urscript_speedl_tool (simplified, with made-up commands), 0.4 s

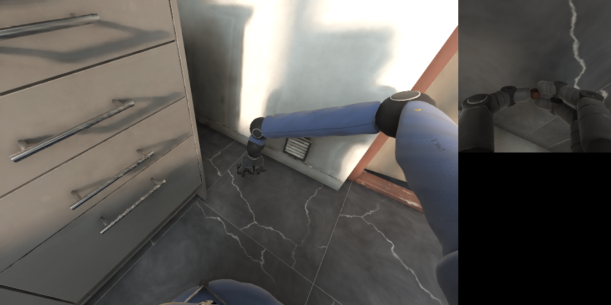R 113 830 658, -1 98 19, -100 0 -2, 8, tips 0 -18 158, 15 14 160, -15 12 160. Base. Head 10 45. Camera 865, 0 71 70, 100 0 0

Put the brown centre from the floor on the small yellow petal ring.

speedl(in_tool([0.007, 0.013, -0.026, 0.00, -0.42, 0.00]), a=5)
rq_move(248)
set_thumb([0.000, 0.000, 0.000])
set_index([0.000, 0.000, 0.000])
set_middle([0.000, 0.000, 0.000])
set_base([0.000, 0.000, 0.000])
set_head([0.00, 0.00])
